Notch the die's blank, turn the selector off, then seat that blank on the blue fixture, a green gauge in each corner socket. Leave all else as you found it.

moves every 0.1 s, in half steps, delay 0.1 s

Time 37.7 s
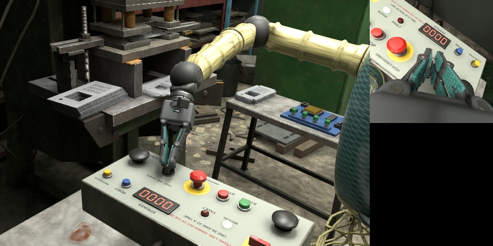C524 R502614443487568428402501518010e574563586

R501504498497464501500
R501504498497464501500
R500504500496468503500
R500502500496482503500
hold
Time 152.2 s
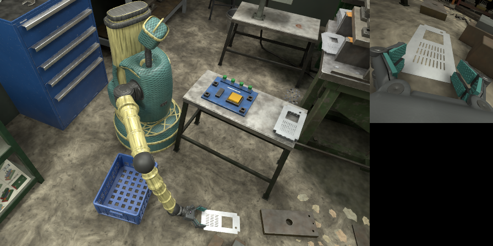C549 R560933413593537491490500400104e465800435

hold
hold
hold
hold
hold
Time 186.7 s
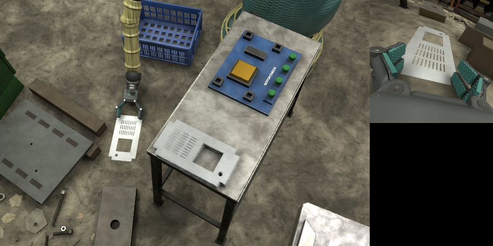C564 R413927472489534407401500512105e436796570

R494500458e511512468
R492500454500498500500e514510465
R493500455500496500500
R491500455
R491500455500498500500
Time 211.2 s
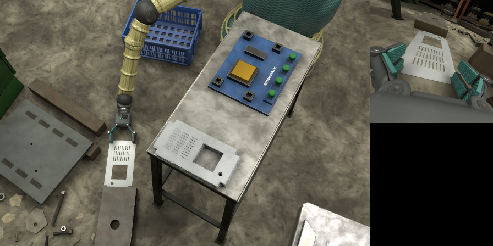C564 R406927437496526403400500504106e447813549

R501508490
R502508486
hold
hold
hold
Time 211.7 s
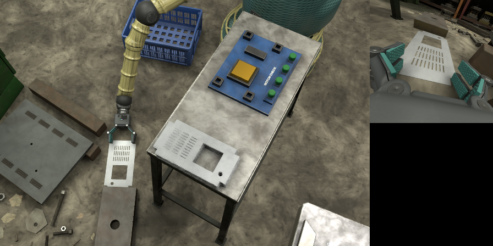C564 R405927436497526403400500504108e447814548

hold
hold
hold
hold
hold
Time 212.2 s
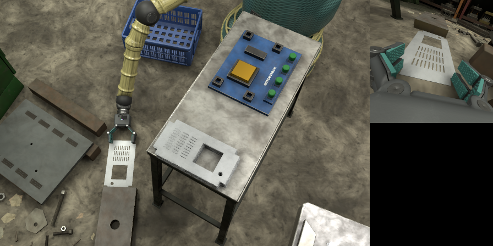C564 R406927435497526403400500503108e447814548

R502508491
hold
hold
hold
hold
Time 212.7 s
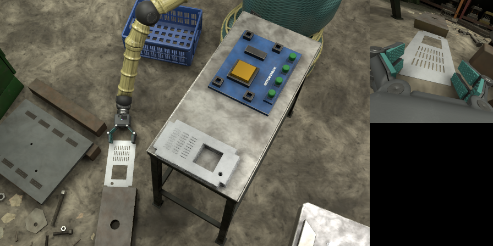C564 R406927435497526404400500503108e447814548

hold
hold
hold
hold
hold
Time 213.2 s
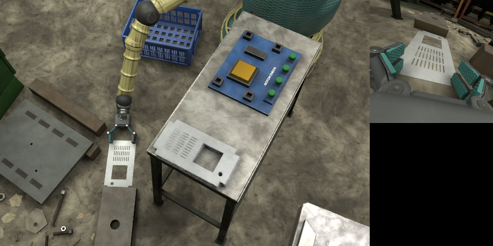C564 R406927435497526404400500503108e447814548

R502506491
R502504491
R502502491
hold
hold
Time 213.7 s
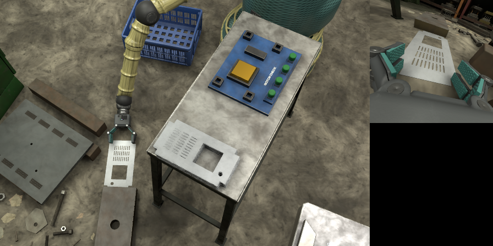C564 R406927435497526404400500503107e447814548

hold
hold
hold
hold
hold
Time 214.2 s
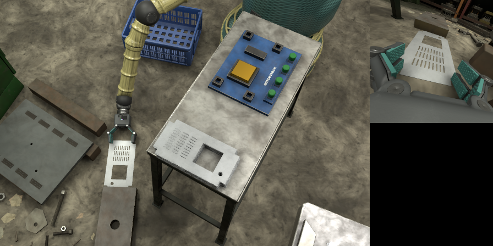C564 R406927435497526404400500503107e447814548

hold
hold
hold
hold
hold
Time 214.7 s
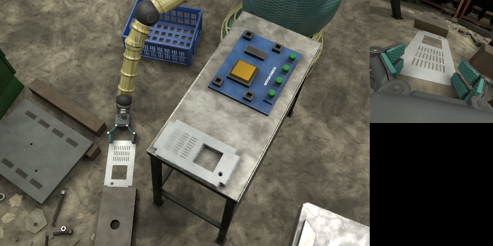C564 R406927435497526404400500503107e447814548

hold
hold
hold
hold
hold
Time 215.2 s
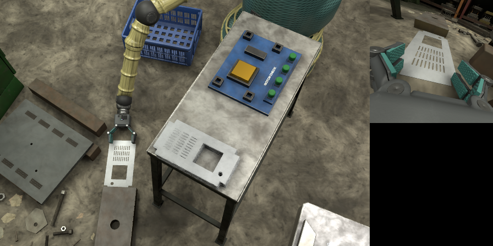C564 R406927435497526404400500503107e447814548

hold
hold
hold
hold
hold
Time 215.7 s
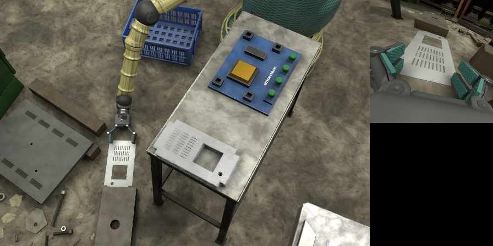C564 R406927435497526404400500503107e447814548

hold
hold
hold
hold
hold
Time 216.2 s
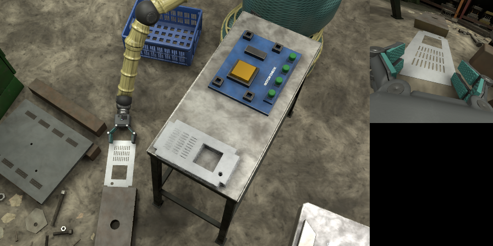C564 R406927435497526404400500503107e447814548

R501500493
R501498493
hold
hold
hold
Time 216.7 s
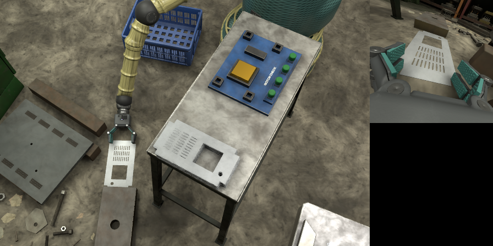C564 R406927435497526404400500503107e447813548

hold
R501502498
hold
hold
hold
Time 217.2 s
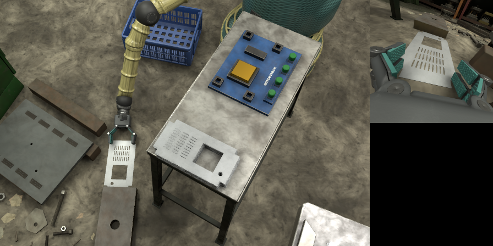C564 R406927434496526403400500504106e447814548

hold
hold
hold
hold
hold
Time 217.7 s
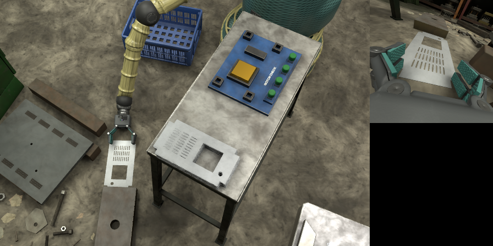C564 R406927434496525403400500504106e448814548

hold
hold
hold
hold
hold
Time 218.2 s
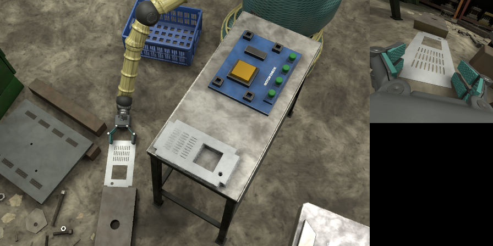C564 R406927434496525403400500504106e448814548

hold
hold
hold
hold
hold
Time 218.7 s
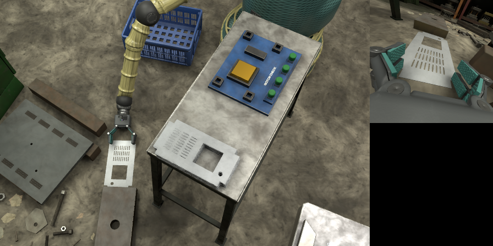C564 R406927434496525403400500504106e448814548

hold
hold
hold
hold
hold
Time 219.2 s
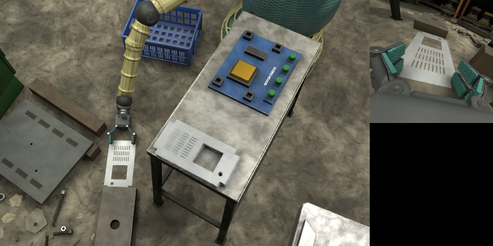C564 R406927434496525403400500504106e448814548

hold
hold
R500500503506500500500
R502498507511500499500
R501498511
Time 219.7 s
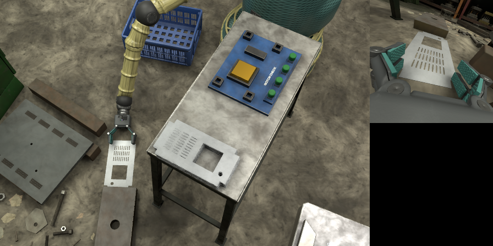C564 R406927434497527404400500504106e447813548

R500500513503500500500
R499506510
R500508503
R500512500
R501516498
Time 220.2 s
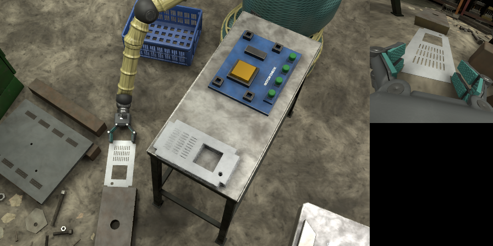C564 R406927437497530405400500504106e447811549

R501520498
R503522500
hold
hold
hold
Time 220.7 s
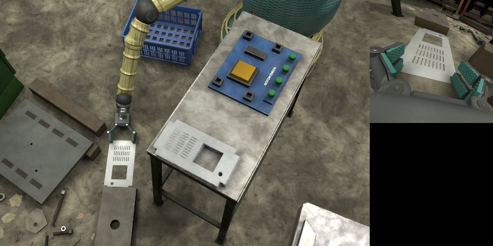C564 R406927437497530405400500503108e447812548

hold
hold
hold
hold
hold
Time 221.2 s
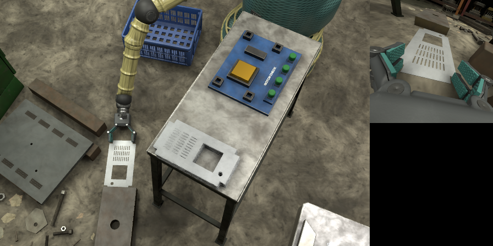C564 R406927437497530405400500503108e447812548

hold
R503522500
hold
hold
hold
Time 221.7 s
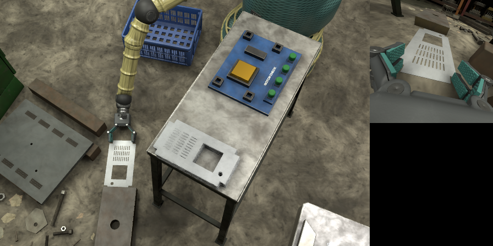C564 R406927437497530405400501503108e447812548

hold
R503522500502500501490
R503522500502500501490
R503522500502502501490
hold
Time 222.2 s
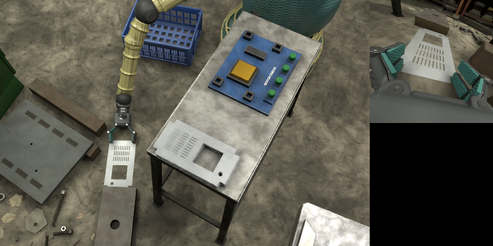C564 R406927437497530405400500503104e447811549

hold
R505524504503498500492
hold
R505524504503500500500
hold
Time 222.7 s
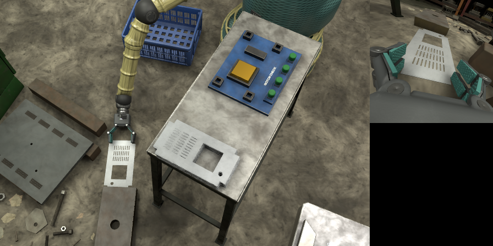C564 R405927436497529404400500503104e447812548

hold
hold
hold
hold
hold
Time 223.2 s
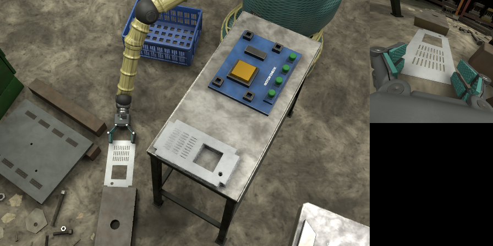C564 R405927436497529404400500503104e447812548

hold
hold
hold
hold
hold
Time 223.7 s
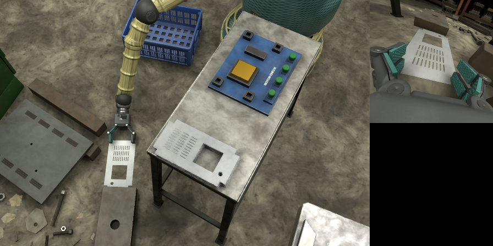C564 R405927436497529404400500503104e447812548

hold
hold
hold
hold
hold
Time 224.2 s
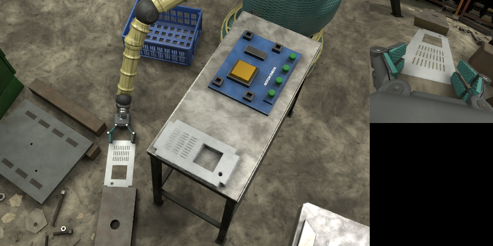C564 R405927436497529404400500503104e447812548

R505520504
R505516504
R505512504
R505510504
R503506503
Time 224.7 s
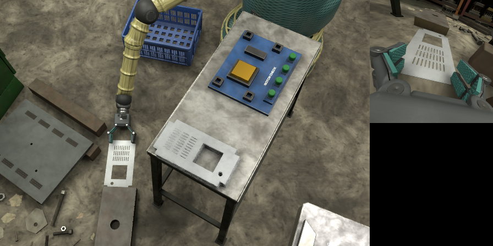C564 R406927436497530405400500504104e447811549

R503504503
R502502501
hold
hold
hold
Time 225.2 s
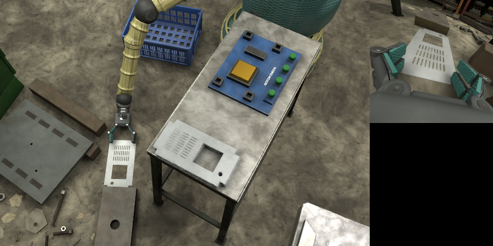C564 R406927437497531405400500504104e446811549

hold
hold
hold
hold
hold
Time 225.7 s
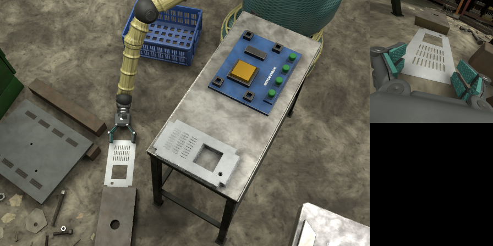C564 R406927437497530405400500503104e447811549

hold
hold
hold
hold
hold
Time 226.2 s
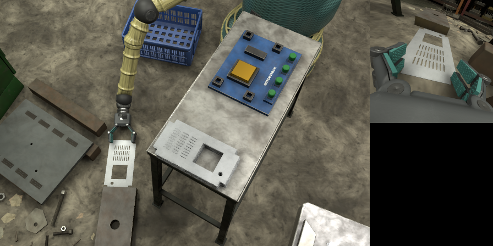C564 R406927437497530405400500503104e447811549

hold
hold
hold
hold
hold
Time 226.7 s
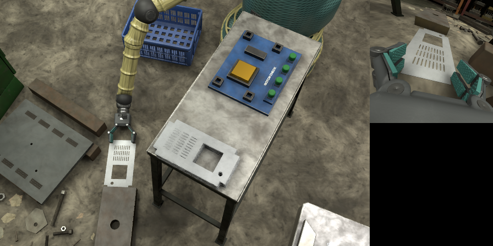C564 R406927437497530405400500503104e447811549

hold
hold
hold
hold
hold
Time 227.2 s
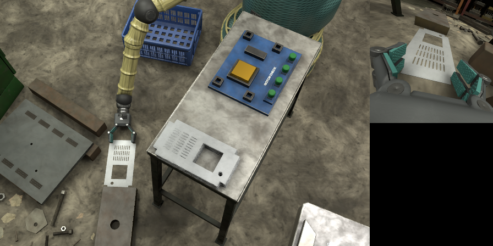C564 R406927437497530405400500503104e447811549

hold
hold
hold
hold
R500500500
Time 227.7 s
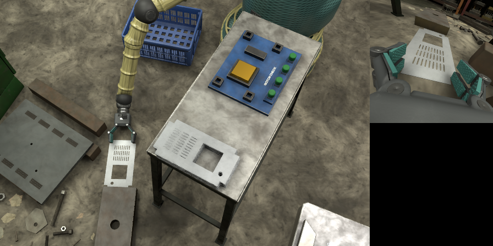C564 R406927437497530405400500503104e447811549

hold
hold
hold
hold
hold
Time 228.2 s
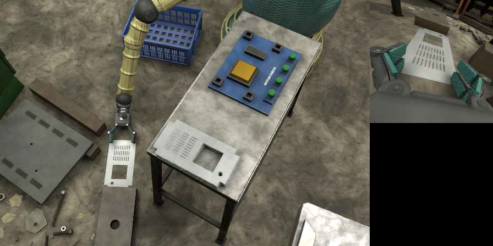C564 R406927437497531405400500503104e446810549

hold
hold
hold
hold
hold
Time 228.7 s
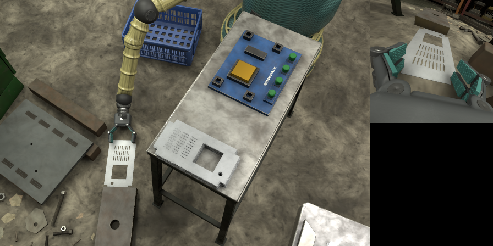C564 R406927437497531405400500503104e446810549

hold
hold
hold
hold
R500498500
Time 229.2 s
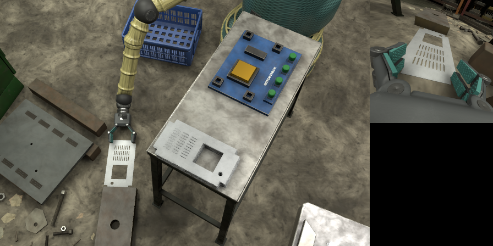C564 R406927437497531405400500503104e446810549

hold
hold
hold
hold
hold
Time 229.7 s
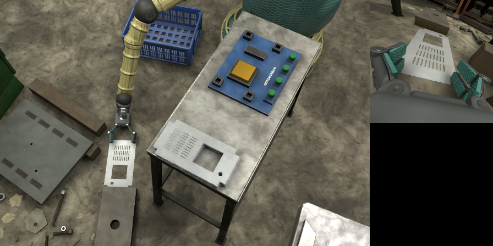C564 R406927437497531405400500503103e446810549

hold
hold
R500498500500500500504
hold
hold
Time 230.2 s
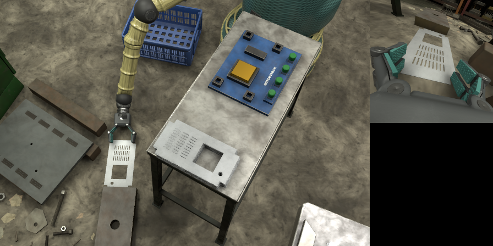C564 R406927437497531405400500504103e446810549

R502500501500500500505
R502502501500500500500
R500502500
hold
hold
